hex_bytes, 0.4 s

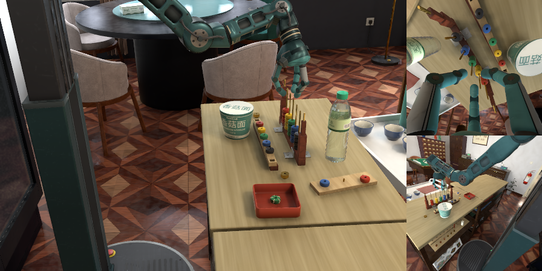R 255 511 1275, 0 100 0, -53 0 85, 31, tips 0 -24 152, 20 12 152, -20 12 152. Base. Camera 1492, -2 46 89, 100 4 0

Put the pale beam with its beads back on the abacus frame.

A418B3A848057F27E2CA9800800800800800800800800800800800800
